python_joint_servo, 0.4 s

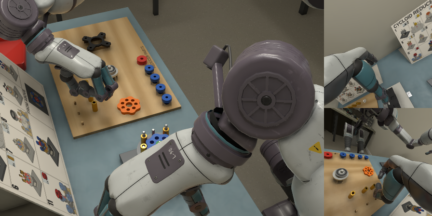R joints 126 44 -95 84 137 -91 -97, 705 -176 854, -12 12 -98, -70 69 17, 7, tips 24 39 133, 27 77 135, 9 55 93. L joints 111 56 -48 115 65 -97 47, 735 276 1047, 0 0 -100, -100 0 0, 119, tips 22 14 152, 30 -130 154, 6 -130 154. Torso joints 285. Camera 824 529 1538, -27 -65 -72, -93 37 1
right.servo_j([2.200, 0.773, -1.655, 1.464, 2.395, -1.586, -1.700])
right.gripper.move(0.007)
right.move_thumb(0.024, 0.039, 0.133)
right.move_index(0.027, 0.077, 0.135)
right.move_middle(0.009, 0.055, 0.093)
left.servo_j([1.945, 0.985, -0.837, 2.005, 1.133, -1.692, 0.815])
left.gripper.move(0.119)
left.move_thumb(0.022, 0.014, 0.152)
left.move_index(0.030, -0.130, 0.154)
left.move_middle(0.006, -0.130, 0.154)
torso.move(0.285)

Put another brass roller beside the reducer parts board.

right.servo_j([2.273, 0.727, -1.632, 1.565, 2.441, -1.486, -1.508])
right.gripper.move(0.005)
right.move_thumb(0.024, 0.040, 0.133)
right.move_index(0.027, 0.076, 0.135)
